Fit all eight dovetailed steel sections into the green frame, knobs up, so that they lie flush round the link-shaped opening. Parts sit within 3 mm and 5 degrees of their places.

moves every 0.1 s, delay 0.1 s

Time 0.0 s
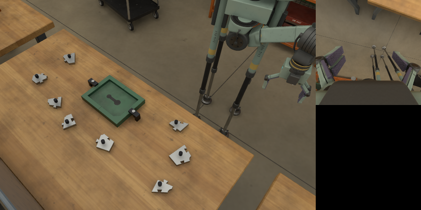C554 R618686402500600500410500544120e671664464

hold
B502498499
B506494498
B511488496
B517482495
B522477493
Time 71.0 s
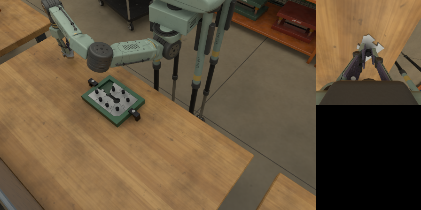C554 R384719504500600500545500589014e443675439

R532491469500464500500e534486471
R537496466500459500500e541487468
R539499464500457499500e545487469
R538499464501457499500e544496470
R539500463501456499500e545503471
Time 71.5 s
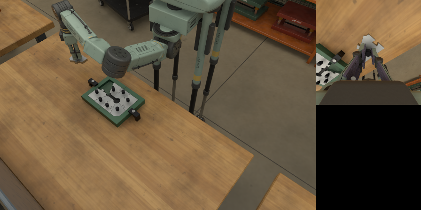C554 R402716487500600500476500597014e462668424

R539499463500456500500
R538499464500457499500
R539499464500456499500e551504480
R538499464500457499500e551508483
R537499464500458500500e555500490
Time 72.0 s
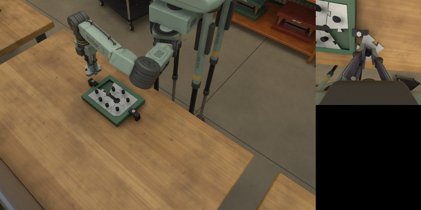C554 R423716467499600500413499549014e489668411

R534499468500462500500e554494496
R528499474500468499500e546493500
R519501481500477499500
R512504487500486500500
R506509494500493500500
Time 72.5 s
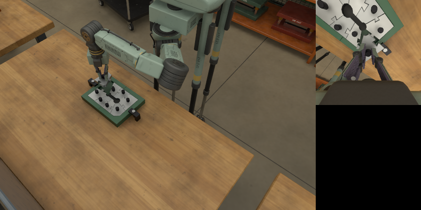C554 R438717453500600500400500493014e514667408

R502514498
R500513500
R500509501
R500505501
R500503500
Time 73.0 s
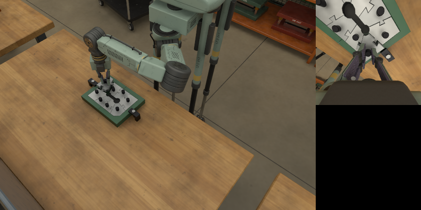C554 R439724452500600500401500489014e517669407

hold
R500499500
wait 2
R500499500
R500500500
R500501500500499500500
R500501500
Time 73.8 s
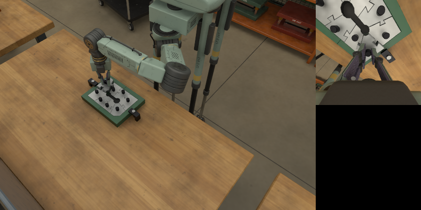C554 R439725452500600500401500489014e517670407

R500501500
R500502500
R500502500
R500503500
R500504500
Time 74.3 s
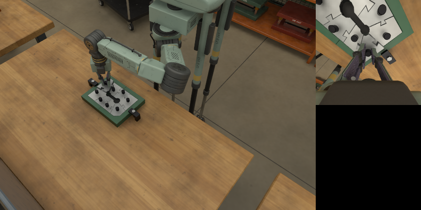C554 R439726452500600500401500488014e517671407

R500504501
R500503501
R500503500
R499503500
hold
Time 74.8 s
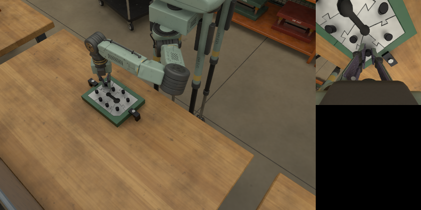C554 R438729452500600500401500488014e516672406

hold
R500500500500500500511
R500499500
hold
R500497500
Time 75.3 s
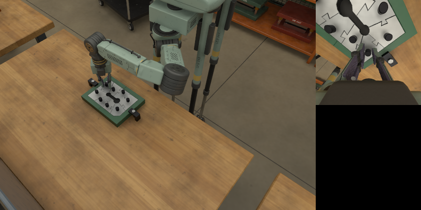C554 R438729452500600500401500488024e516672406

R500489500
R501479499
R504469495e509488505
R508462488500500500540e515487506
R515456475500500500540
